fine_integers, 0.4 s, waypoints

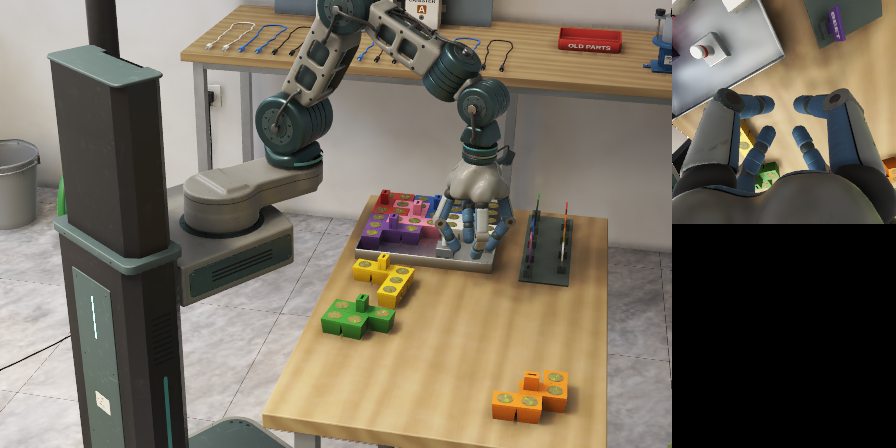R 325 -382 891, -1 1 -100, -61 -79 0, 40, tips 0 -29 157, 29 0 158, 0 30 157, -30 0 157. Base. Camera -1010 -1463 1740, 61 66 -43, 73 -68 1
32531,-38165,89105,-29696,10176,147,4006,0,-2944,15734,2948,0,15760,0,2962,15727,-2965,0,15732,0,0,0

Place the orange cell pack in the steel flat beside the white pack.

26045,-51681,89114,-30588,7101,92,3997,0,-3018,15723,2993,0,15758,0,2900,15736,-3062,0,15742,4,0,3
